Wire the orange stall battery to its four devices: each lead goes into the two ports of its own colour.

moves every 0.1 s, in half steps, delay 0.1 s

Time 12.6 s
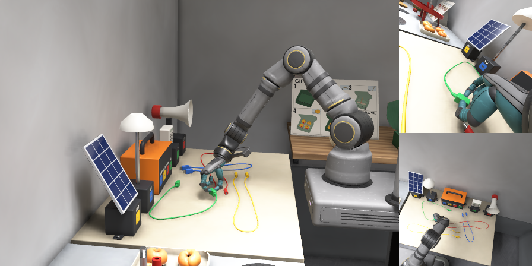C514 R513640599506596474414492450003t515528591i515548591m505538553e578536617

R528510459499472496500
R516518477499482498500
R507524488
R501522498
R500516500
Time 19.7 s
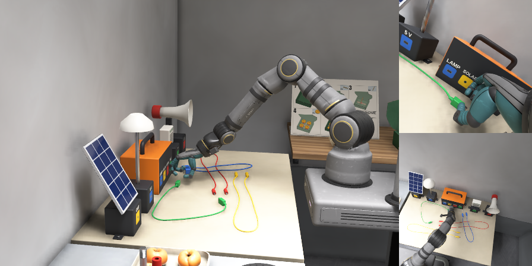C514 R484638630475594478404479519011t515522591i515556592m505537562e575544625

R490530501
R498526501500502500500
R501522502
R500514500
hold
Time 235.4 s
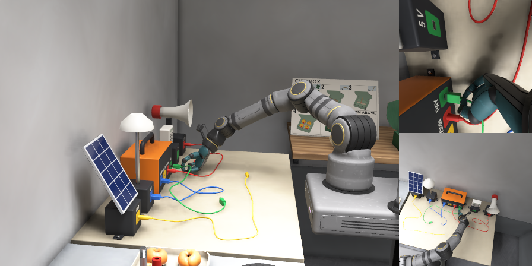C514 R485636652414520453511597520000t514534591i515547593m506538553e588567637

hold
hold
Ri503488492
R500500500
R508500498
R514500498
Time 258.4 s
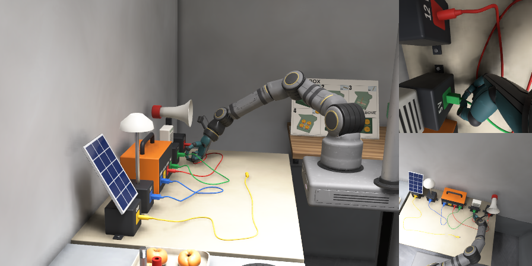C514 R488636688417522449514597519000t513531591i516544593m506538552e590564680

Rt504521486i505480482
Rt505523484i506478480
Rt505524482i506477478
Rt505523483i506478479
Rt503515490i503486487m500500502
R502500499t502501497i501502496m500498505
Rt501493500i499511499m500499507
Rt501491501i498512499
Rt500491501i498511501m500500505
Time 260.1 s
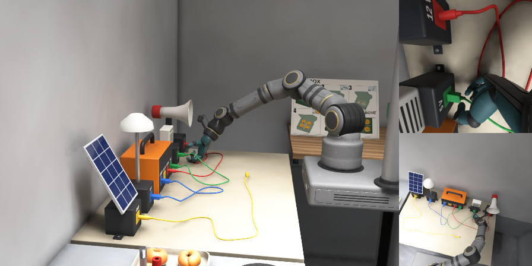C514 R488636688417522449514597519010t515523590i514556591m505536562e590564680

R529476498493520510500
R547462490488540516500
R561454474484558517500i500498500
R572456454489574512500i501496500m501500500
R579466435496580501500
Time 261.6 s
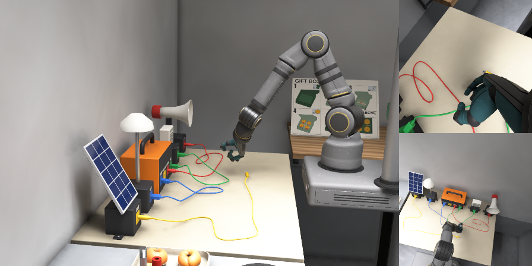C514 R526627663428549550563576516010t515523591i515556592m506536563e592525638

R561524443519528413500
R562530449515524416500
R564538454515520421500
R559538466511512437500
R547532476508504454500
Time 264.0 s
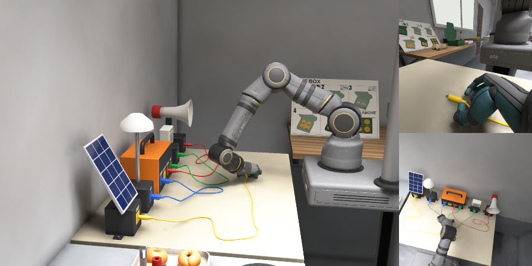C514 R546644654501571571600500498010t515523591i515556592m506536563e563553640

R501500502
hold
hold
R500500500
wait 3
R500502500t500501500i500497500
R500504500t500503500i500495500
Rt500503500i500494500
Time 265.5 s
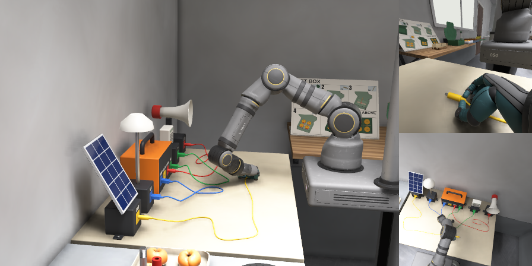C514 R546646654501570571600500498001t515528591i516546592m506536563e563554639

Rt500503498i501495497
Rt501513492i502487491m500500498
R500494500t503521486i504481484m500500497
R500486500t504524484i505479481
R500472500m500500497
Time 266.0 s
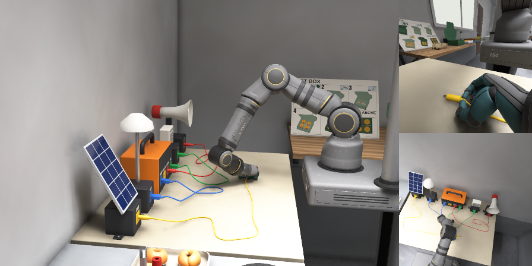C514 R546646654501570571600500498000t515529591i516543592m506536561e563554639

R501464502m500500497
R499458502t504524483i506478480
R499460502t503521486i505481483m500500497
R500466500t502517489i504484487
R500476500t502513493i503487491m500500497
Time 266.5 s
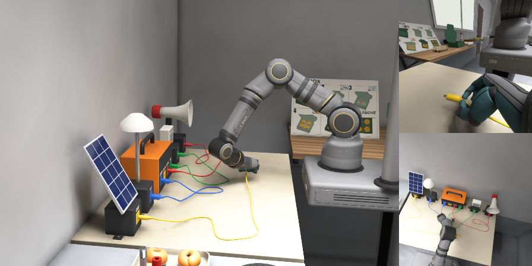C514 R545638654501571571600500499000t515529591i516543593m506536557e566549639

R500486500
Rm500500498
hold
hold
R489494499499498504500t502514492i503487490m500501499
R474486497496492509500
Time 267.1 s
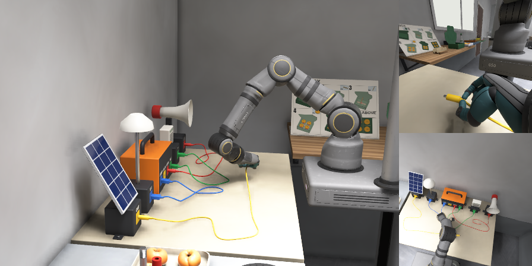C514 R545635653501570571600500498000t514529591i516543593m506537553e567547639

R452474491493480519500t502515492i503486490
R434468488489468526500
R422468481486454529500
R418472476484444530500
R417478472483436528500e532464497
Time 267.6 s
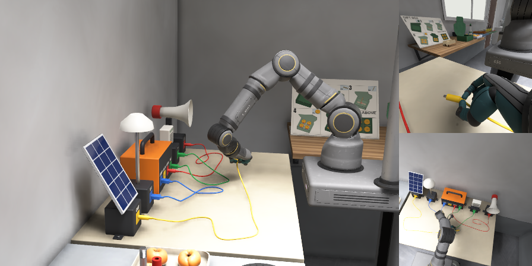C514 R534631651480573565598514514000t514529591i516543593m506538553e570542637

R416484470483432526500
R418492468484432523500t503517489i504484487
R419498463483430521500t503519488i504482485
R418504461485430519500t503521486i505481483
R416510460487430518500t504523484i506479481
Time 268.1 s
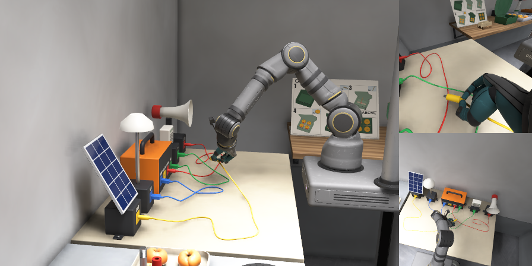C514 R515628643441572535576535555000t515529591i516543593m506538553e576535637

R413518459489430518500t504525482i506478479
R411526459490432517500
R412534461492438515500
R417538464496448514500
R434536473496464509500
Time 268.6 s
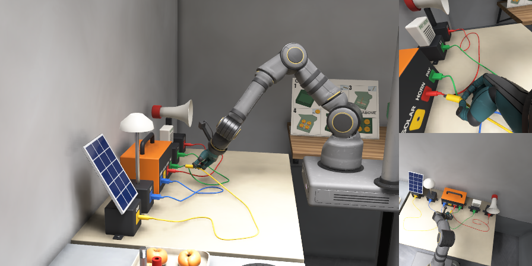C514 R495631633424565494534548581000t514529592i516543593m506538553e575537638

R455530480500480506500
R474518491499492502500
hold
hold
hold
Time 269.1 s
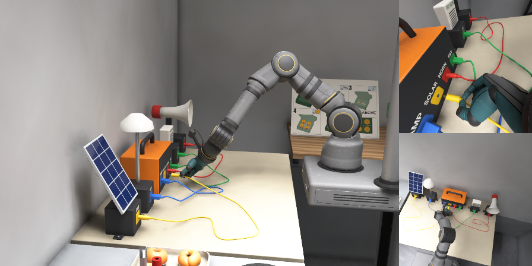C514 R485637628424561480518550585000t514529592i516543593m506538553e569543639

hold
R501500502
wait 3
R498500501
R494500502501498502500
R488500501501496502500
R486498502
R488498501
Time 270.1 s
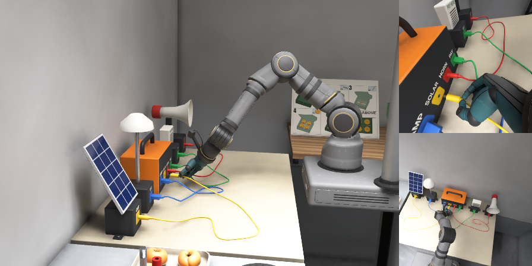C514 R485637628423561480517550585000t514529592i516543593m506538553e569544639

R488498501
R488498501
R488500503
hold
hold
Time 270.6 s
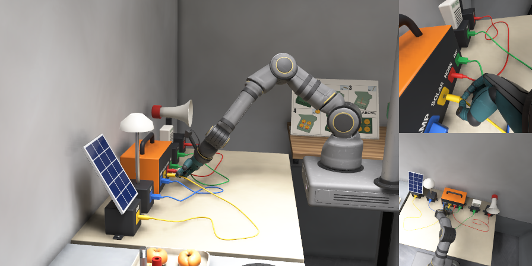C514 R482637628423561479517550585000t514529592i516543593m506538553e568545639

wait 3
R496498501
R492498502
R488498501
R484498503
R482498503
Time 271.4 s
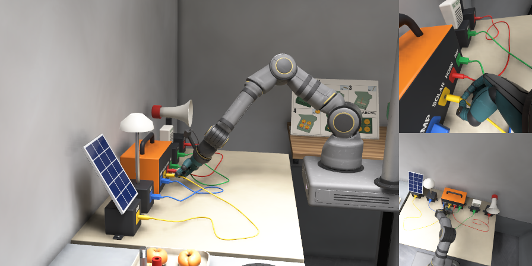C514 R481637628423561479517550585000t514530591i516543593m506538553e568546639

R480498504
R478498504
R476500503
R474500503
R474498505
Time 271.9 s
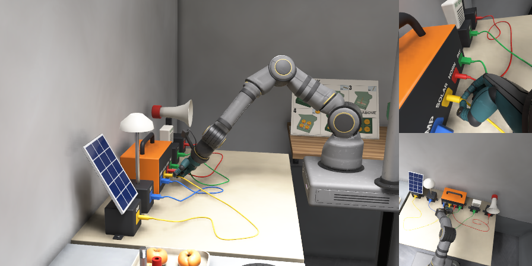C514 R480637628424561479517550585000t513530591i516543593m506538553e567547639

R471498506
R496502501500500500500
R497500503
hold
hold
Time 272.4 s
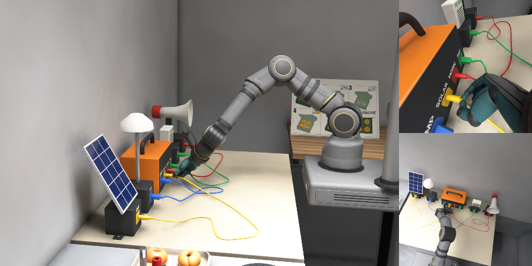C514 R480637628424561479517550585000t513530591i516543593m506538553e567547639

hold
hold
R501498502
R507498502
hold
hold
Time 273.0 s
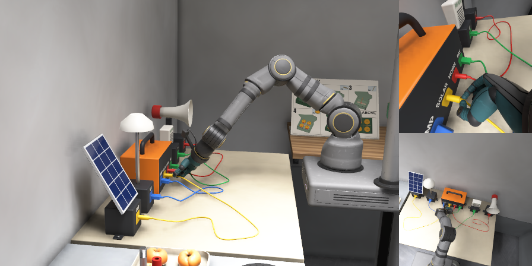C514 R480637628424561479517550585000t514530592i516543593m506538553e567546639

R504498501t504523483i505479480
Rt505525481i506477477
hold
Rt505525482i506478478
Rt503517490i503487487m500500502
R502498501t499498499i499508497m500499506
Rt498482500i497525499m499500507
Rt498478500i497527499m499501506
Rt498481500i497525499m500500505
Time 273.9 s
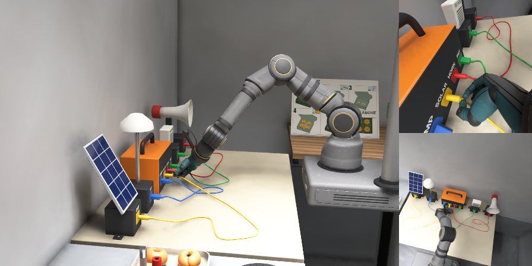C514 R480637628424561479517550585004t513527591i515551591m506537558e567546639

Rt500491499i498516497
Rt501498499i499510497
Ri500505499
Ri500501500
Ri500498501
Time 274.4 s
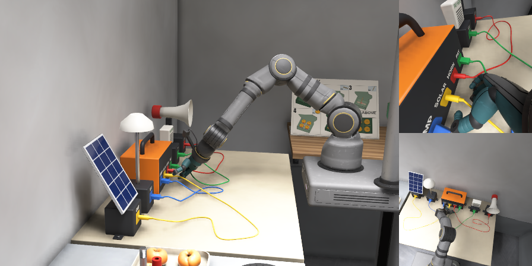C514 R480637628424561479517550585035t513509591i512577590m506537562e567546639

Ri500497501
Ri500496501
R507492502i501495501
R518482505i501495501
R537466506i501495501
R556454505i500497501
R570448498i500498501
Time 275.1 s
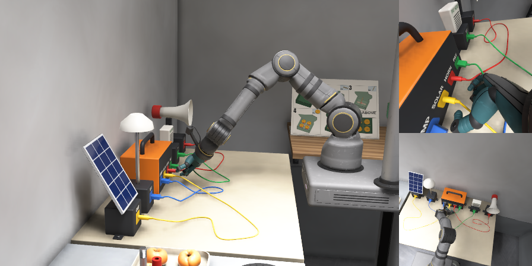C514 R484633629424561479517550585032t513509591i513570591m506537563e570543639

R579446492i499500500
R583448486i500501500
R584448482
R584452482
R578456482
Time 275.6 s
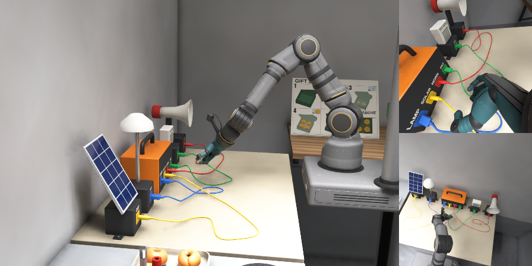C514 R502622627423561479517550585031t513509591i513570592m506537563e585529636

R563466486
R543476490
R522488496
R508494498
hold
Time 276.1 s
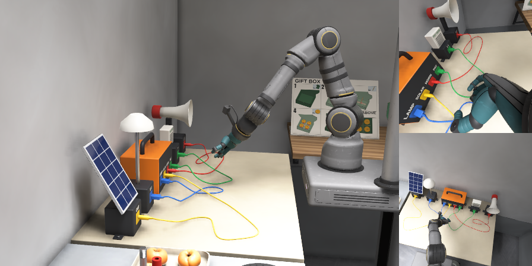C514 R513616624423561479517550585032t513509591i513570592m506537563e598522630

hold
hold
hold
hold
hold
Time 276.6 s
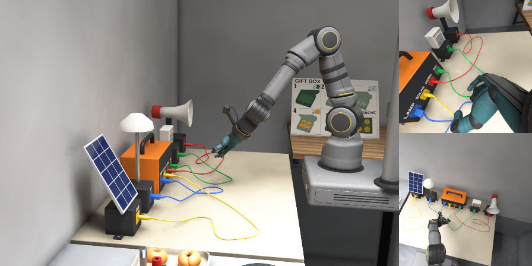C514 R513616624424561479517550585032t513509591i513570592m506537563e598521630

hold
hold
hold
hold
hold
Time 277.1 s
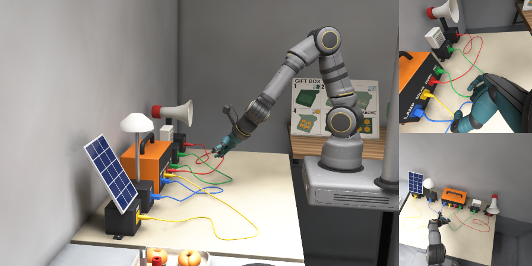C514 R513616624424561479517550585032t513509591i513570592m506537563e598521630

done
